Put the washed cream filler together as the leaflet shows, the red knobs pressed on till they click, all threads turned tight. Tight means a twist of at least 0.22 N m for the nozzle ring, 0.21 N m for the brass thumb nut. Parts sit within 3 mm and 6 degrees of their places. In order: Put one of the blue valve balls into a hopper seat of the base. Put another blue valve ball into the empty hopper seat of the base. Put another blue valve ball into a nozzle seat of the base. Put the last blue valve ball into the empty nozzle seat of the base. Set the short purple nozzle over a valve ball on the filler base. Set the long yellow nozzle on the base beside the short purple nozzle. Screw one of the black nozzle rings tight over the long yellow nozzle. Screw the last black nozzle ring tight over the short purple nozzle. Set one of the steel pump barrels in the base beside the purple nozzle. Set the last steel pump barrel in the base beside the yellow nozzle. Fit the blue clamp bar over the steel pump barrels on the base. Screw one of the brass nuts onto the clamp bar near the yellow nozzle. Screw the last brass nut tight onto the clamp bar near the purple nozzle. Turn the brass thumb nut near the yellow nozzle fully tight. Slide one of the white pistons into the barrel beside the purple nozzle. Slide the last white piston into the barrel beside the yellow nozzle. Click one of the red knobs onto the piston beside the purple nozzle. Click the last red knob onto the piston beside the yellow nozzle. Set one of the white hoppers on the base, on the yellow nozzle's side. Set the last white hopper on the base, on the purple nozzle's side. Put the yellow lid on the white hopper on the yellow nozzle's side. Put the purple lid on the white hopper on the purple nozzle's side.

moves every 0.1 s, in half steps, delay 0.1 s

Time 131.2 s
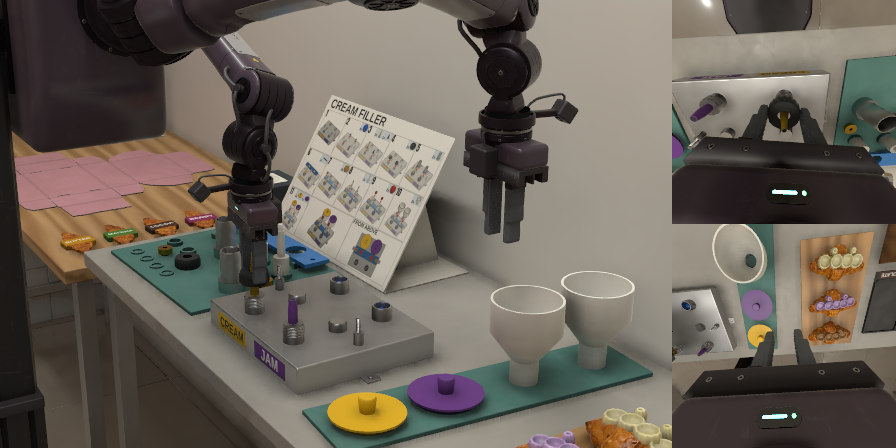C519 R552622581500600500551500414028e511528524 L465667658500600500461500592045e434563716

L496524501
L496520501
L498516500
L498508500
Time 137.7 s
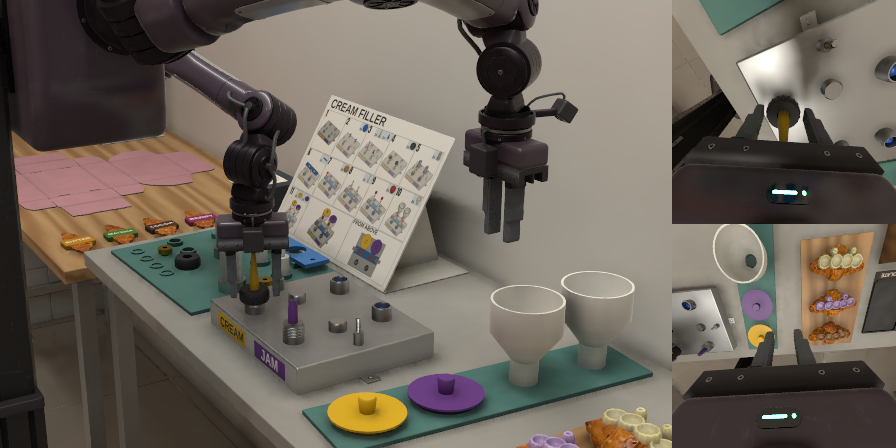C519 R552621581500600500551500414028e511527524 L466674658500600500598500519056e421584714

L498498502500396500500e506494501
L496498499500404500485
L496498501500442500500
L496500501500480500500
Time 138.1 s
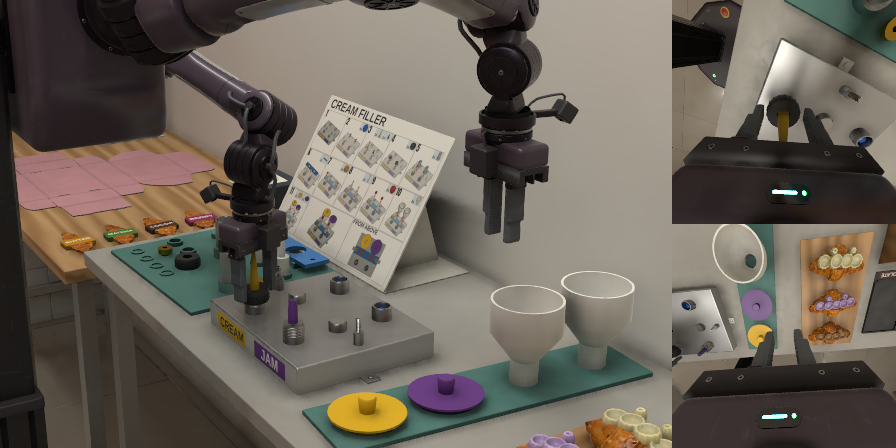C519 R552621581500600500551500414028e511527524 L466674658500600500557500582056e422583714

hold
hold
hold
L498498500500508500500
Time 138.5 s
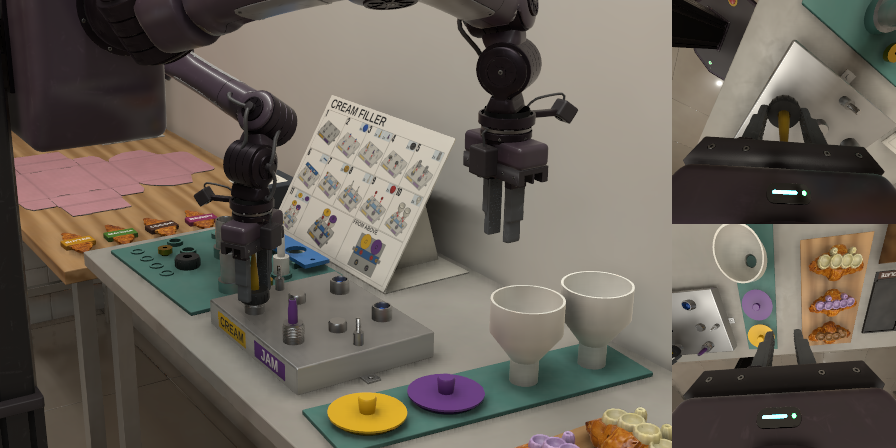C519 R552621581500600500551500414028e511527524 L466674658500600500549500587045e421584714

L498500500500546498500
L498500500500586498500e517478505
L498500500500602500500
L498500500500606500500
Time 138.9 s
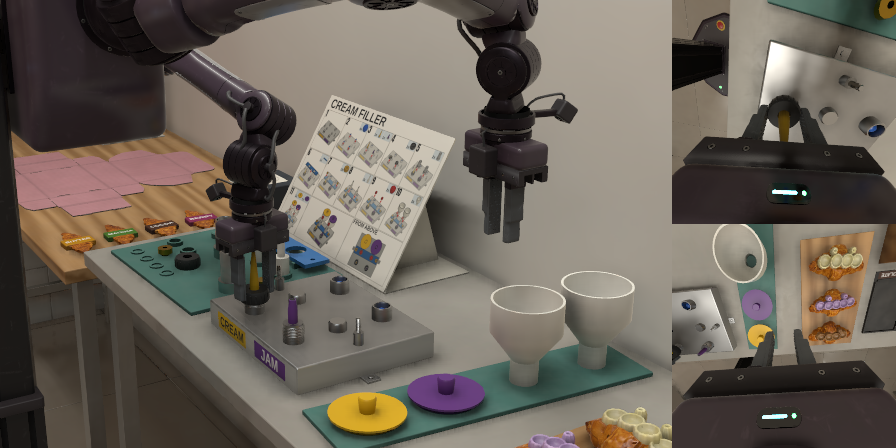C519 R552621581500600500551500414028e511527524 L466674658500600500576500565045e423582715

L498500500500606498500
L498500500500606498500
L498500500500606500500e524472499
L500500500500606498500
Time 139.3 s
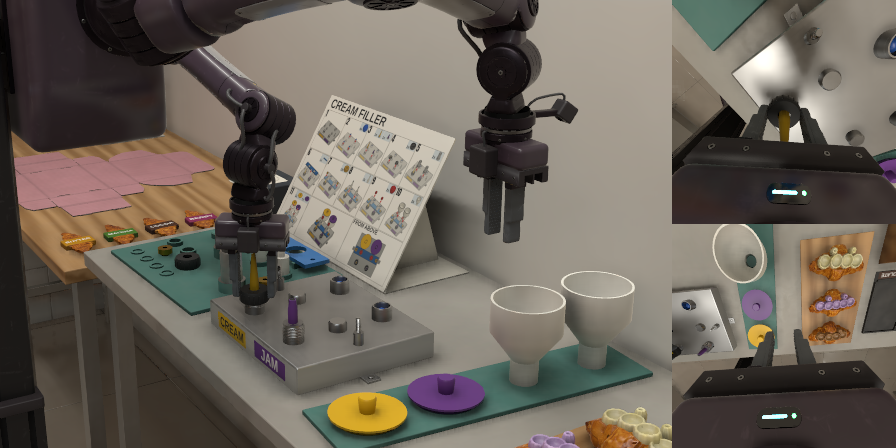C519 R552621581500600500551500414028e511527524 L466674658500600500598500479045e426577715

L500500500500606498500
L500500500500606498500
L500500500500606498500
L500500500500606498500e525468495
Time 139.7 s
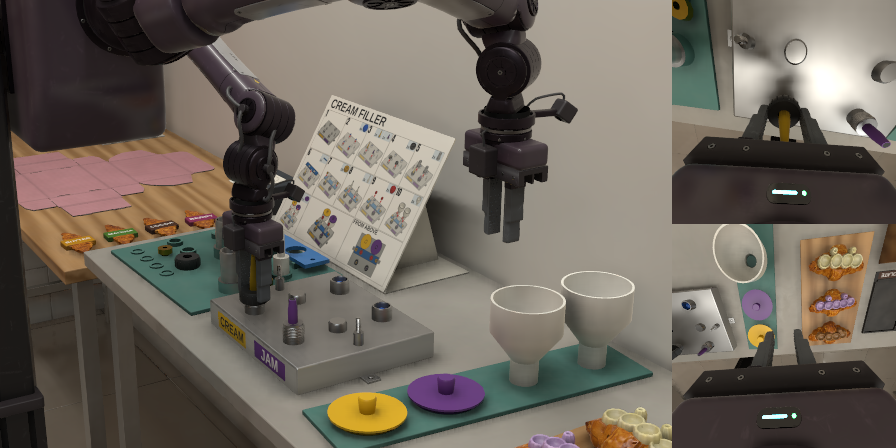C519 R552621581500600500551500414028e511527524 L465674658500600500552500414045e431571715

L500500500500604498500
L500500500500606500500
L500500500498606500500
L500500498498606498500
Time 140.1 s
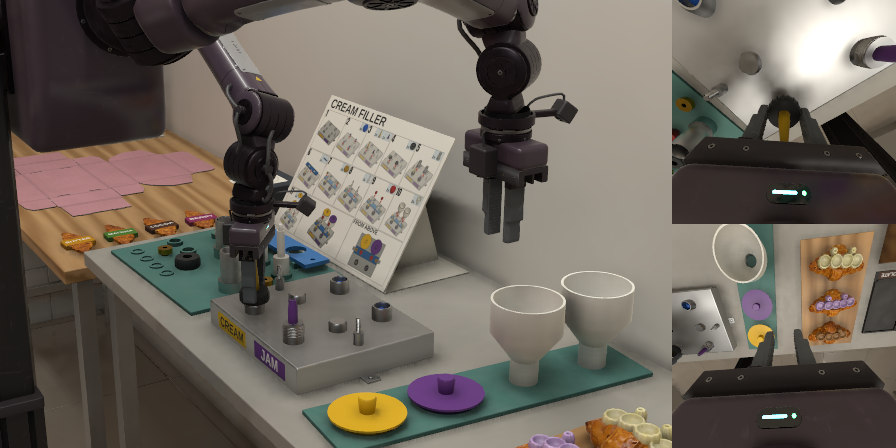C519 R552621581500600500551500414028e511527524 L465674658499600500473500404045e436564713

L500500498498606498500e526466486
L500500498500606500500e520480488
L500500498500606500500
L500500498498606500500e502496500
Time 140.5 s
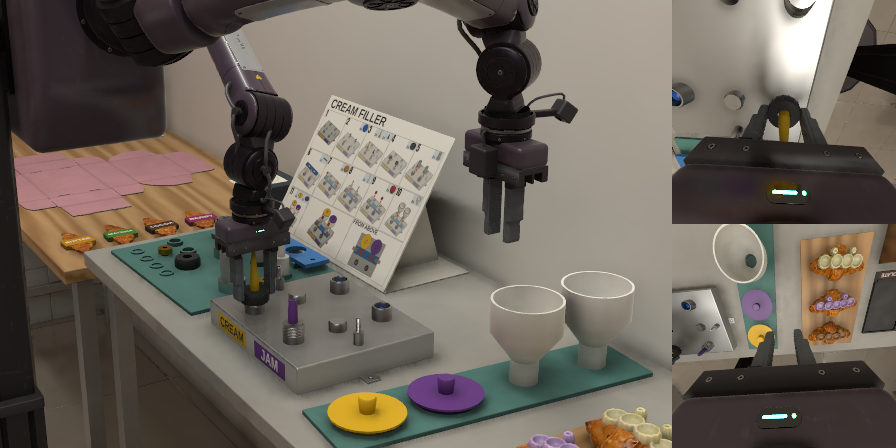C519 R552621581500600500551500414028e511528524 L465674659499600501411500454045e441558711

L500500498498606500500
L500500498500604500500
L500500498500606500500
L500500498500600500500
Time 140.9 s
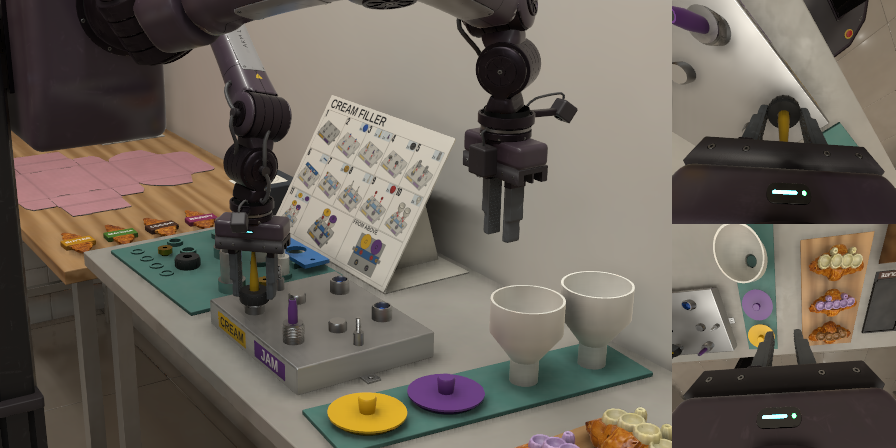C519 R552621581500600500551500414028e511527524 L466674659500600501405500533045e444555709

L498500498500560500500
L498500498500520500500
hold
hold
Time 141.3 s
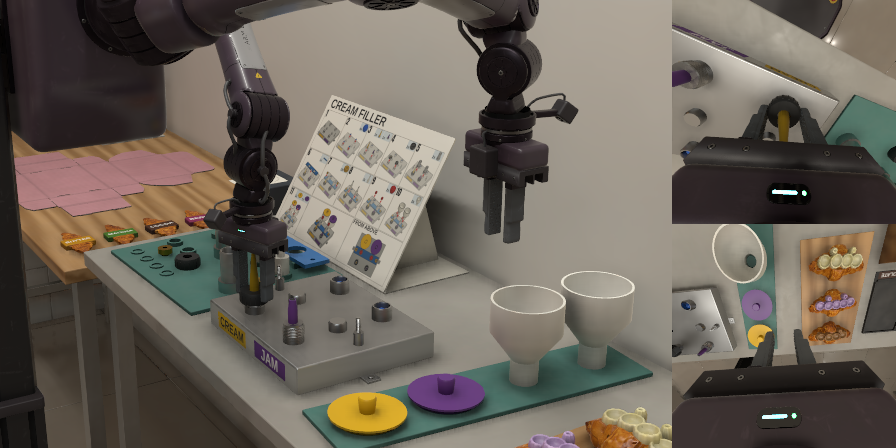C519 R552621581500600500551500414028e511527524 L466674659500600500424500566045e447551706

L498500498500498500511
hold
hold
hold
hold
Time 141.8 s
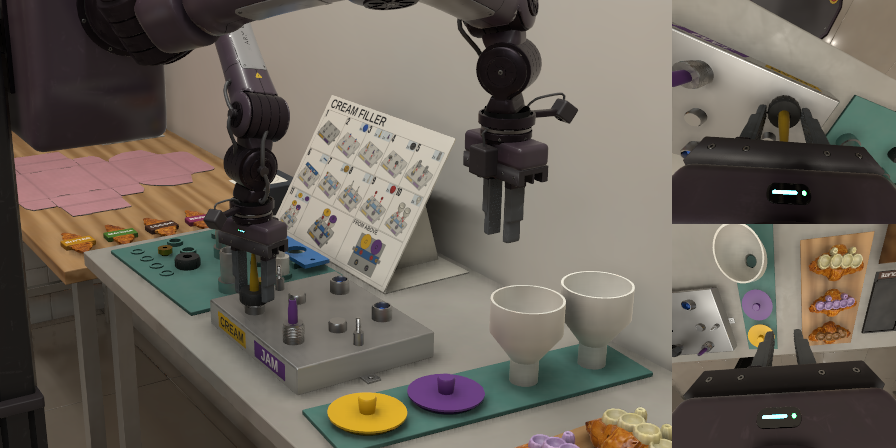C519 R552621581500600500551500414028e511527524 L466674658500600500424500565056e447551706

hold
L496498501500492500500
L496498501500456500500
L496500501500416500500
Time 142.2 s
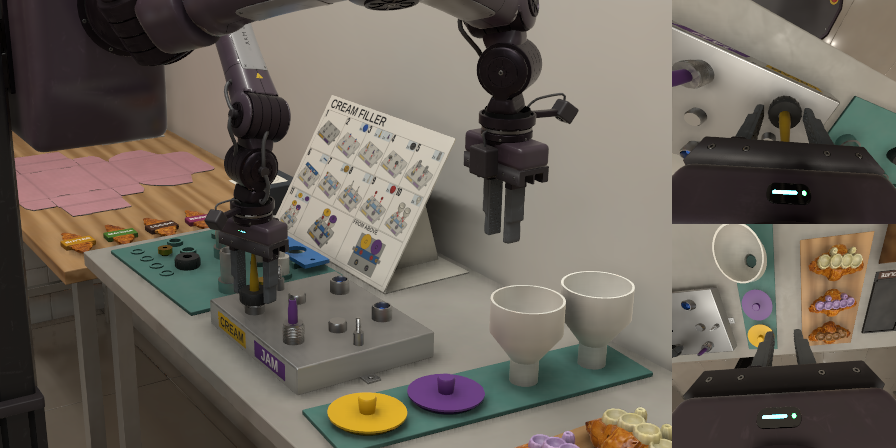C519 R552621581500600500551500414028e511527524 L466674658500600500422500563056e447551707

L498500502500400500500
L498500502500398500500
L498498500500396500500
L498498498500396500500
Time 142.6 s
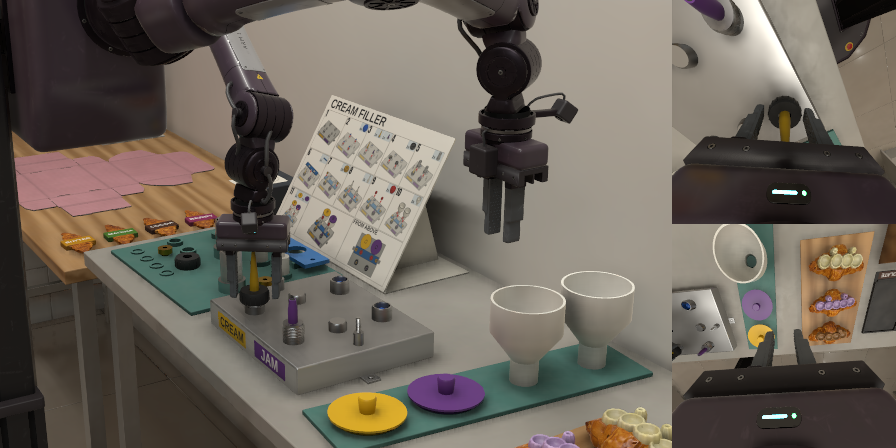C519 R552621581500600500551500414028e511527524 L466674658499600500400499497056e442558711

L498500500500396498500
L496500501500396498500
L496498501500396500500
L498498500500396500500
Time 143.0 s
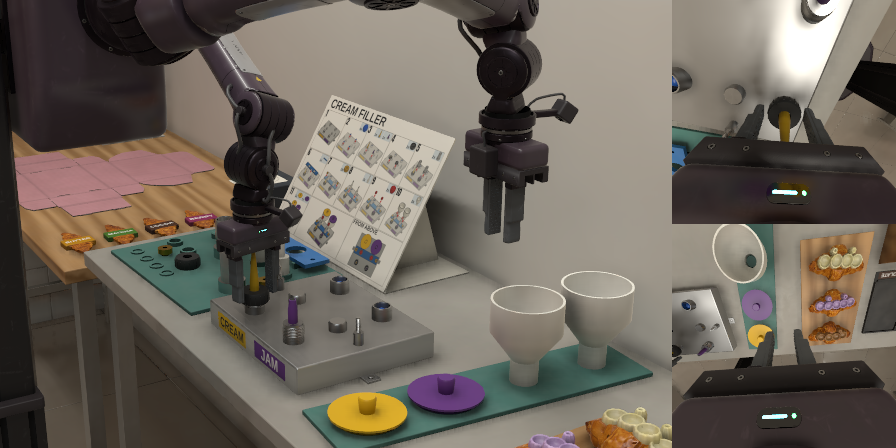C519 R552621581500600500551500414028e511527524 L466674658500600499433499426056e435565714

L498500500500396500500
L498500500502396500500
L496498501502396500500
L498498500500396500500e484522501
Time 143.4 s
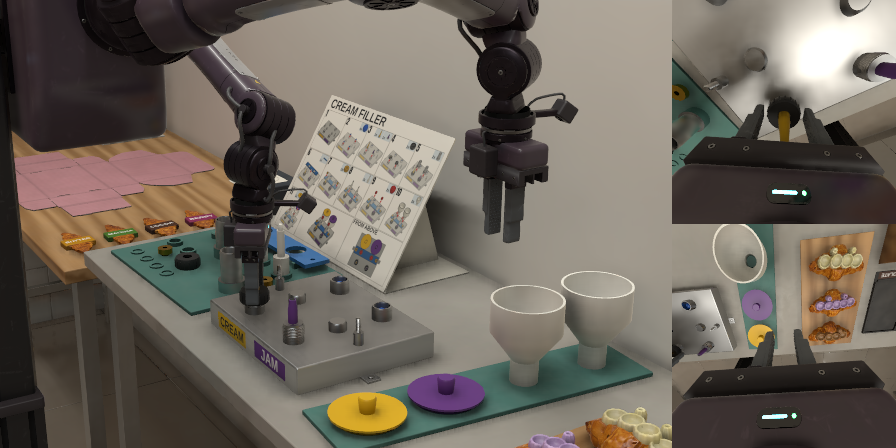C519 R552621581500600500551500414028e511527524 L466674658500600500507500400056e430572715

L498500500500396500500
L496500501500396500500
L496500501500396500500
L498498500500398500500
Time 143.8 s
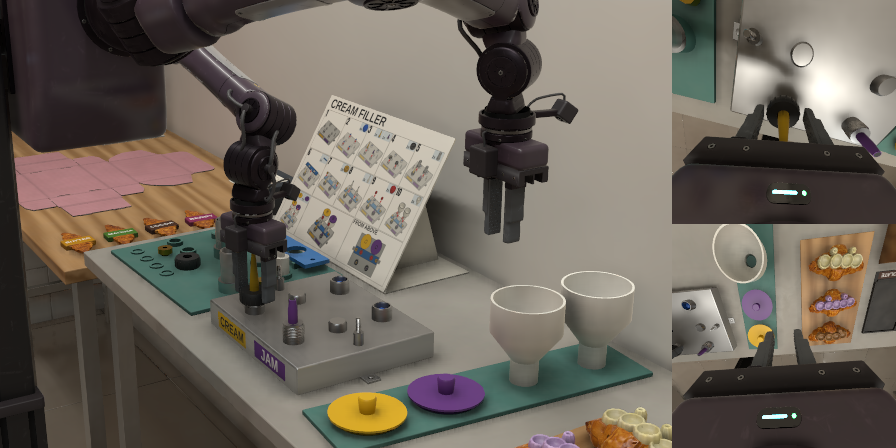C519 R552621581500600500551500414028e511527524 L466674658500600500577500436056e426577715

L498498500500398500500e489518496
L498500500500396500500
L498500500500396500500
L496498501500396500500e495508497
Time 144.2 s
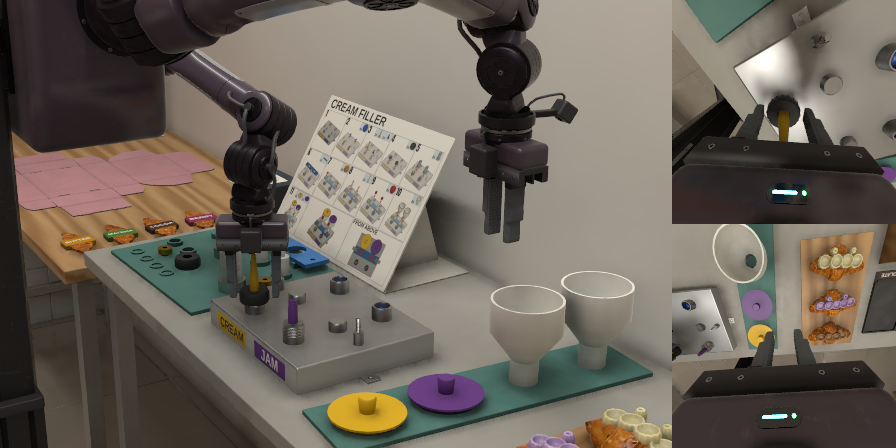C519 R552621581500600500551500414028e511528524 L466674658500600500600500510056e423582714

L496498501502396500500e504500497
L498498500502404500485e504500497
L498500498500440500500
hold
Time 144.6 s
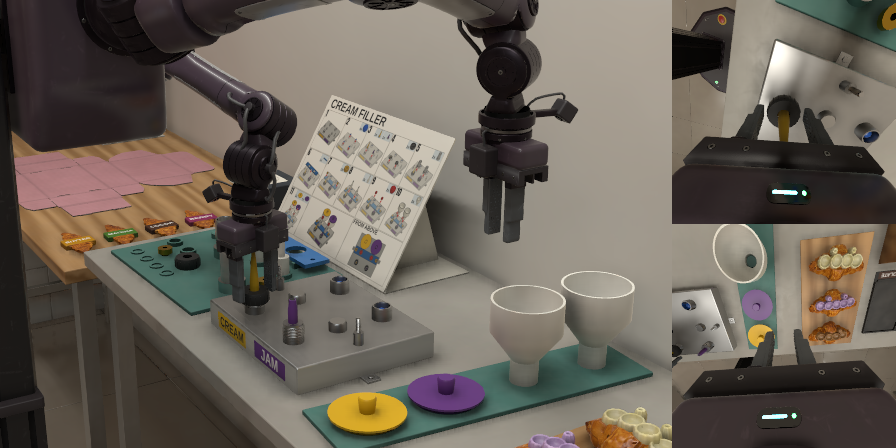C519 R552621581500600500551500414028e511527524 L466674658500600501564500577056e422584714

hold
hold
hold
L496498501500506500500
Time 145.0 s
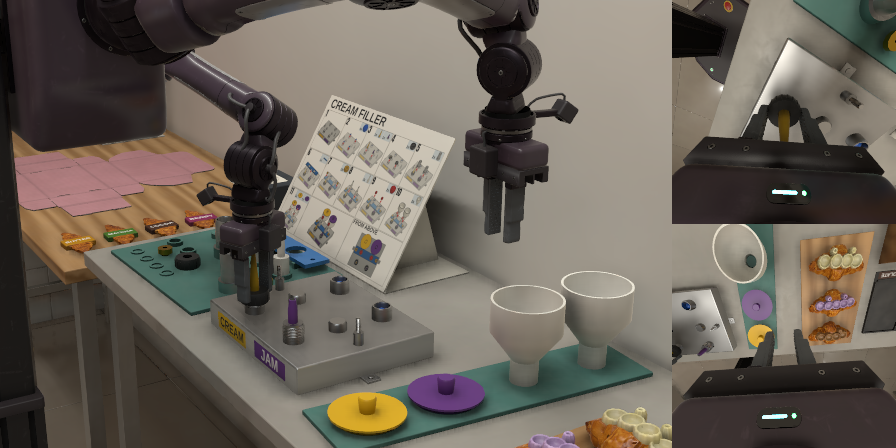C519 R552621581500600500551500414028e511527524 L466674658500600500557500582045e422584714

L496498501500544500500e511486504
L496498501500586500500
L498498500500602500500
L498498502500604500500
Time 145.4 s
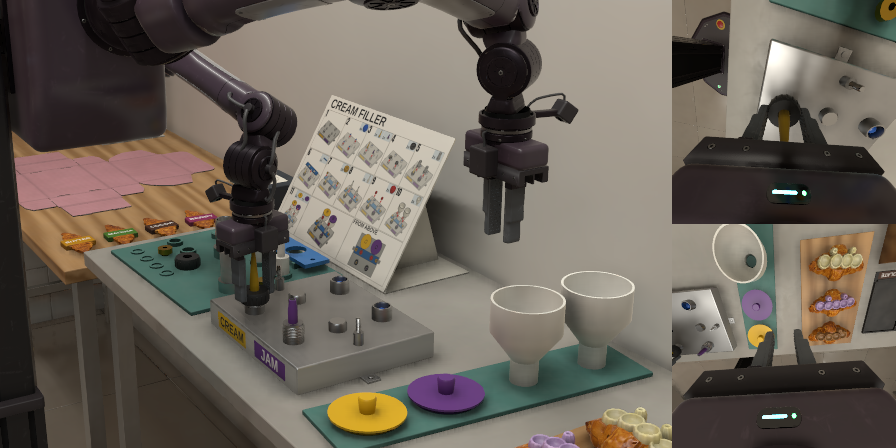C519 R552621581500600500551500414028e511527524 L466674658500600500581500559045e423582714

L498498502500604500500e519474504
L498500502500604500500
L498500502500604500500
L500500502500606500500e523470501
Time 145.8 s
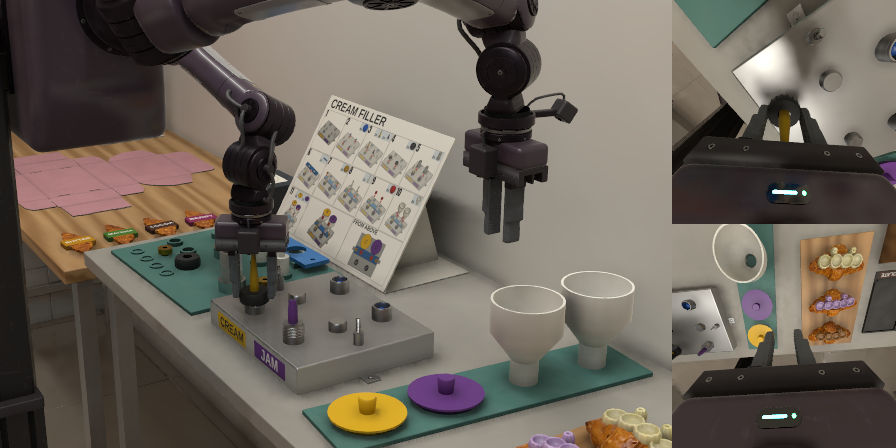C519 R552621581500600500551500414028e511527524 L466674658500600500598500483045e427577715

L500500502500606500500
L500500502500604500500
L500500502500604500500
L500500500500604500500e527470492
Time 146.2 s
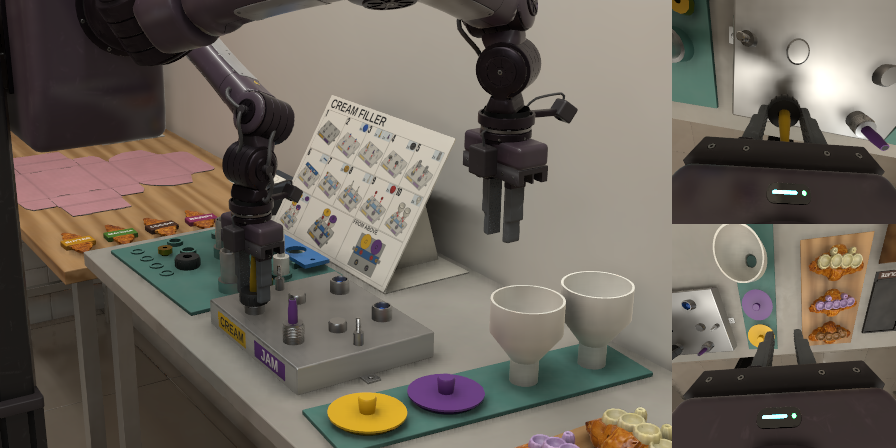C519 R552621581500600500551500414028e511527524 L465674658500600500555500417045e431571715

L502500500500604498500
L502500500500604498500
L502500500500606498500
L502500498500606498500
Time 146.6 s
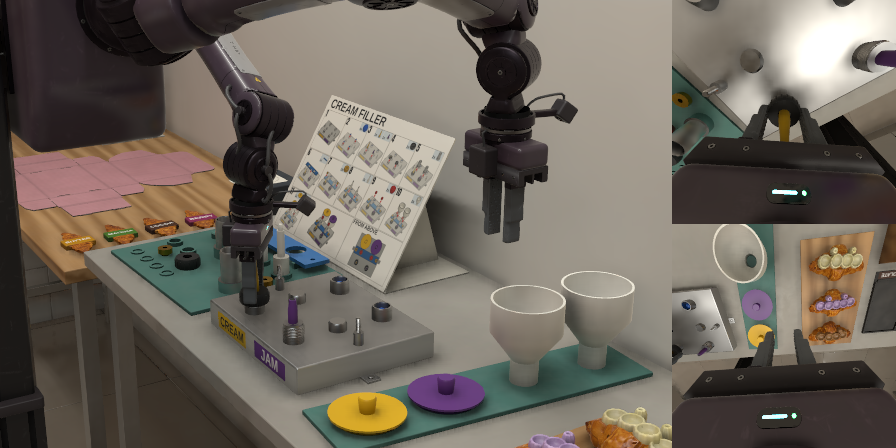C519 R552621581500600500551500414028e511527524 L465674658499600500478500402045e436564714

L502500498500604498500e527468484
L502500498498604500500e516480490
L500500498498604500500e507494494
L500500498498606500500e504498497
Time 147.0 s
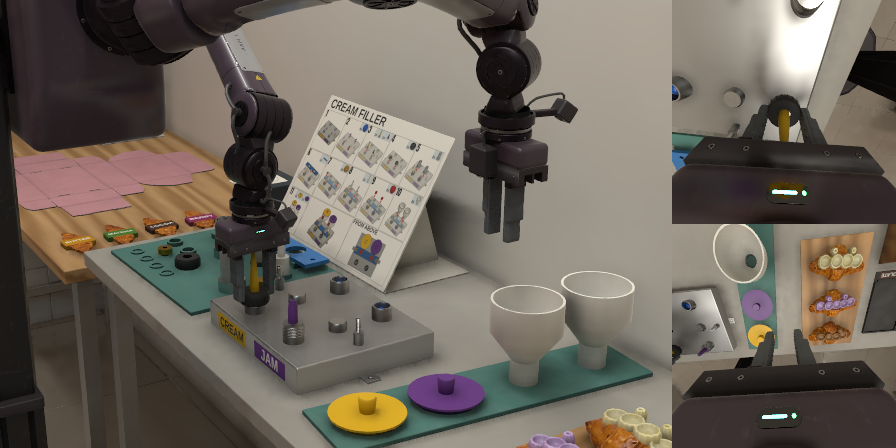C519 R552621581500600500551500414028e511527524 L465674659499600500414500449045e441559711

L499500496498606500500
L499500496498604500500
L499500496498604500500
L499500496498598500500
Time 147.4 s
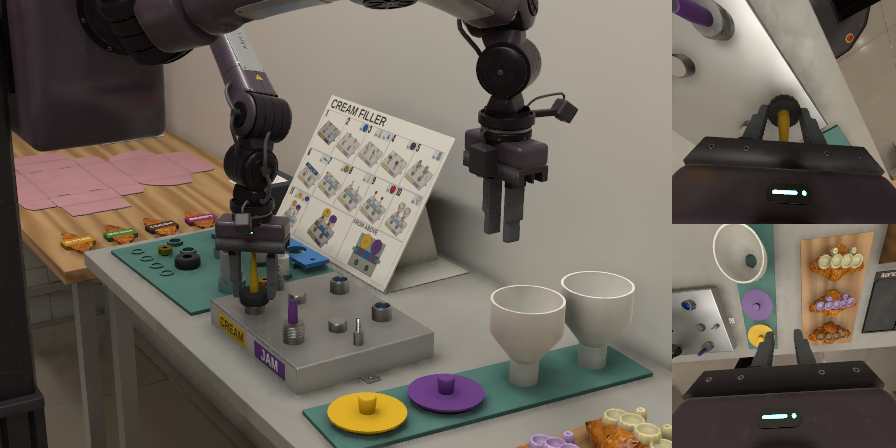C519 R552621581500600500551500414028e511527524 L466675659500600501401500517045e444555709

L497500496500560500500
L497500496500520500500
hold
hold
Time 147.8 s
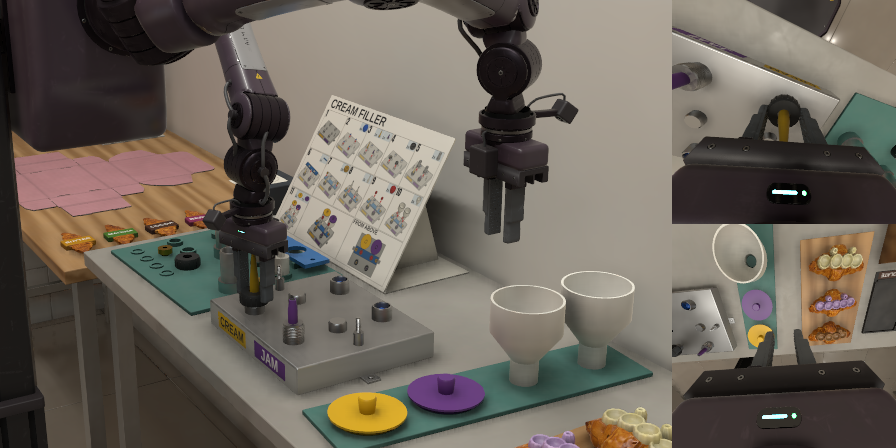C519 R552622581500600500551500414028e511527524 L466675659500600501426500568045e447551706

L497500496500500500511
hold
hold
L497500496498498500500
hold
